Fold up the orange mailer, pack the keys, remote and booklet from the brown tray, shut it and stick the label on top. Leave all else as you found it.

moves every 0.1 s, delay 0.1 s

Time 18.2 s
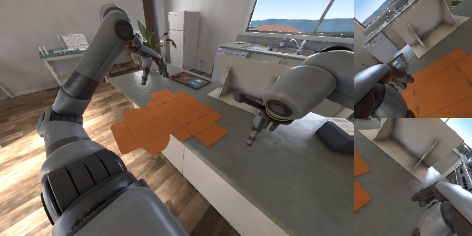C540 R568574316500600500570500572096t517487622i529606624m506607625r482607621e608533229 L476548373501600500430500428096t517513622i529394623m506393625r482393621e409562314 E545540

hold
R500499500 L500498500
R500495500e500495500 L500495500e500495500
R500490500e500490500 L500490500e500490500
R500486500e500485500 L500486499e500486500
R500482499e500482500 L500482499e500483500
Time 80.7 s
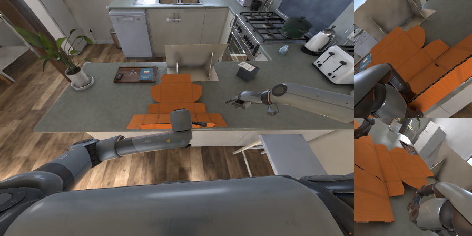C557 R581628347489599509427486566000t536577594i529610621m506540565r487537559e626541253 L507637325500600495502495400000t517469622i523455623m506455621r487454620e421602275 E496557

R454522497501488501500e497529514 L500528495502500500500
R454521500500491501500 L500524497502500500500
R455520500500493501500 L500520499501500500500
R457519499501495501500 L499513499
R458518500501497501500 L500505499500500500500
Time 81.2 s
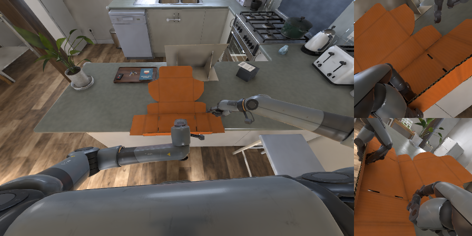C557 R557640343486599508415484550000t536577594i529610621m506540565r487537559e624557260 L507651322500600500501500400000t517469622i523456623m506455621r488456620e420605269 E496557

R460517502
R460517503
R472512502
hold
hold
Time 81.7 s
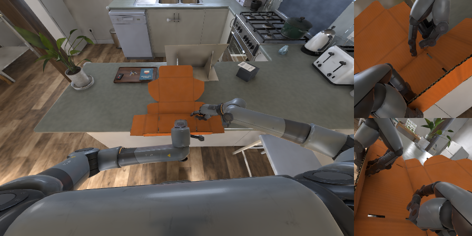C557 R536649344485599508414483548000t536577594i529610621m506540565r487537559e618572267 L508652322500600501501501400000t517469622i523456623m506455621r488456619e421605269 E496557

R501500500
hold
B506500500
B520500500
L499503503 B535500500
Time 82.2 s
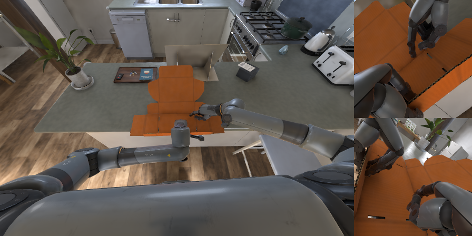C557 R535649344485599508414483548000t536577594i530610621m506540565r487537559e618573267 L507652322500600501501501400000t517469622i523456623m506456621r488456619e420605270 E496557

B545500500
L499503507 B548500500
Lt504467486m500512492r500501500 B542500500
B531500500
B514500500
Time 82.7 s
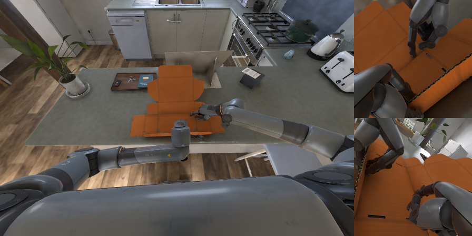C558 R536650343485599507414483548000t536577594i530610621m506540565r487537559e618573265 L508652321500600500501500400000t517470622i523456623m506456620r488456619e421605267 E496557

hold
hold
hold
hold
hold
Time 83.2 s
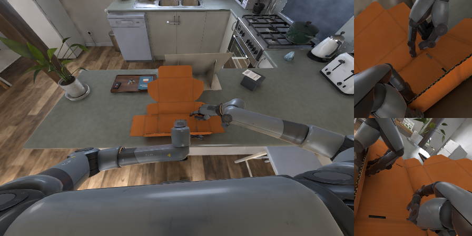C557 R535649344485599508414483548000t536577594i529610621m506540565r487537559e618573267 L507652322500600501501501400000t517470622i523456623m506456621r488456620e420605270 E496557

hold
hold
R496511498500499500500 L500500500500500500500
R491523497500497500500
R492524497
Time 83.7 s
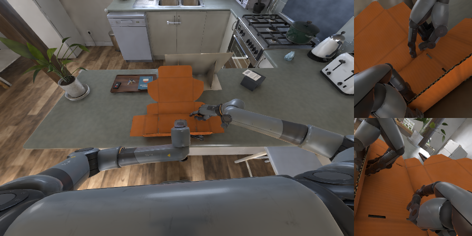C557 R535651343485599508414483548000t536577594i529610621m506540565r487537559e617574267 L507652322500600501501501400000t517470622i523456623m506456621r488456620e420605269 E496557

R495520498501499500500
R498518498
R500516499
R501512499i500500499
R500511499i500498500
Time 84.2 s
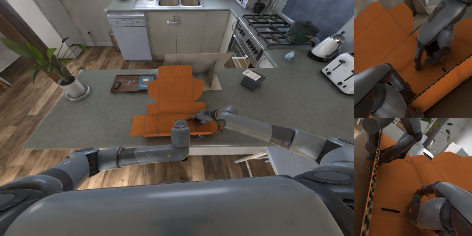C557 R532660343483598510413480545000t536577594i530612620m506540565r487537559e614580268 L507652322500600501501501400000t517470622i523456623m506456621r488456620e420605270 E496557

Ri500496501
Ri499495503
Ri499494503 Lt502474491i499517491m500509494
Lt501491498i500506497m500503498r500500499
Lt500501500i500499500m500499500r500499500
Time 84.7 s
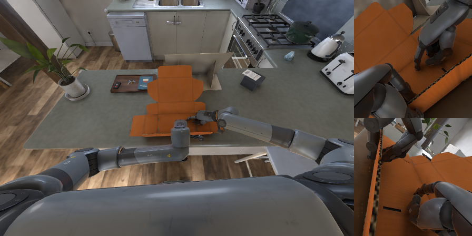C557 R532661343481598510413479545000t536577594i530613619m506540565r487537559e614580268 L507652322500600502501502400000t517470623i523456623m506456621r488456620e420605270 E496557

Lt500501500r500498500
Lt500501500i500498500m500498500r500498501
R500509499497499496500i499494503 Lt500501500i500498500m500497500r500497500
Lt500504500i501492501m500491501r499492501
Ri499493503 Lt500509500i502481502m500483502r499484501
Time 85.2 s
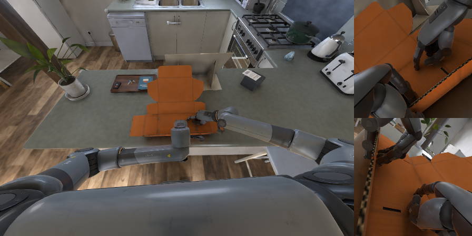C557 R532661343481598510413479545000t536577594i530612619m506540565r487537559e614580268 L507652322500600501501501400004t517473623i524453623m506453621r487454620e420605270 E496557

R500509499 Lt500515499i502480501m500479502r498473502
Ri499492503 Lt500521499i502480500m500478502r498474501
Lt500519499i502483500m500483501
Ri499492503 Lt500514499m500489501r499491499
hold
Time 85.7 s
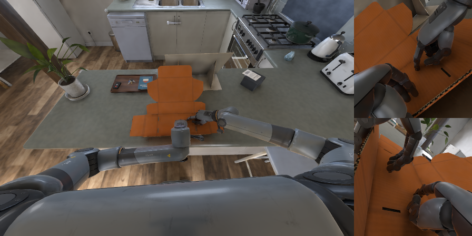C557 R532661343481598510413478545000t536577594i530612620m506540565r487537559e614580268 L507652322500600501501501400053t517496622i526427624m506426624r485423622e420605270 E496557

Ri499491503 Lt500501500i500497500m500497500
Lt500497501
L499498503499498500500t500494501m500499500
Ri499491504 L498496504499496500500t500493501
L499493505t500493501
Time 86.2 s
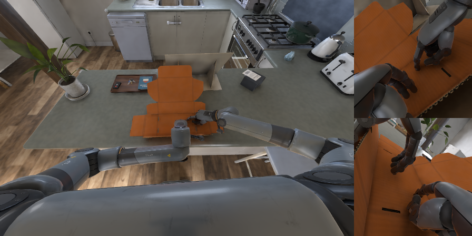C557 R532661343481598510413478545000t536577594i530611620m506540565r487537559e614580268 L507651322500600501502501400064t517500623i527420625m506420624r484420621e421605270 E496557

L499490506t500494501
R501510499i499492503 L499490508t500494501
Ri499491503 L499491510
L499493513t500495500
L499495517
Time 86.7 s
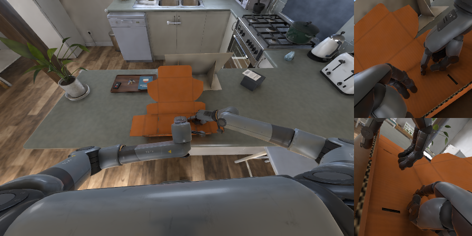C557 R532660343481598510413478545000t536577594i530611621m506540565r487537559e614579268 L507646325500600501505501400057t517494624i527420625m506420624r484420621e421605271 E496557

L499499519t500496500
Ri499493502 L499501520t500496500
L499503520
Ri499492502 L498505519t500493500e502495508
Ri499491503 L498507518t500492500
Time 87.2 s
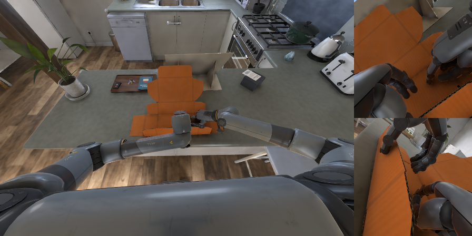C557 R532661343481598510413479545000t536577594i530611620m506540565r487537559e614580269 L507645333500600500505500400059t517496623i527420625m506420624r484420621e423603275 E496557

L498508517t500491500
L499506512
Ri499490503 L499502504t501490500
L499495488
Rt499500500 L500491471t502489501
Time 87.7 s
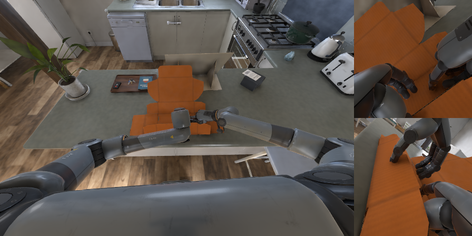C557 R532661343481598510413479545000t536577594i530611620m506540565r487537559e614580268 L506647338500600500505500400059t516495623i527420625m506420624r484420621e424602277 E496557

Ri499490504 L501497462e493507487
Ri499489504 L502503462e494507487
L501493468t501498500e497505490
L498477478499501500500t500504500e496501496
L488472485499505500500t499506499e484494498
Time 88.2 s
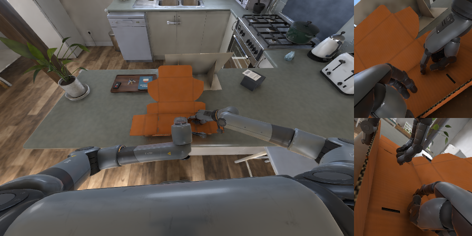C557 R532660343481598510413479545000t535577594i530611620m506540565r487537559e614580268 L507643320500600501505501400048t518485624i527420625m506420624r484420621e421605270 E496557

L476475491499511501500
L466484497499515501500t499502500
L460491501499517500500t500498500
L459493502500518500500t500496500
Ri499489504 L459494502500518500500
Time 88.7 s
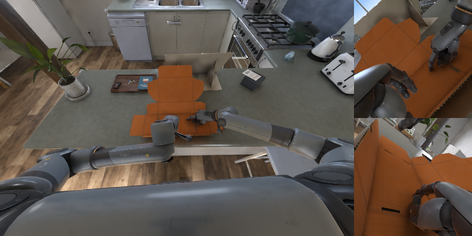C557 R532660343481598510413478545000t535577594i530610620m506540565r487537559e614580268 L493632316500600500484500401053t517490624i527420625m506420624r484420621e403597266 E496557

L459494503499518500500e452455477
L459495503499518499500e458448477
L459497503500517499500e464446474
L458499504500517498500
L458502505500517496500
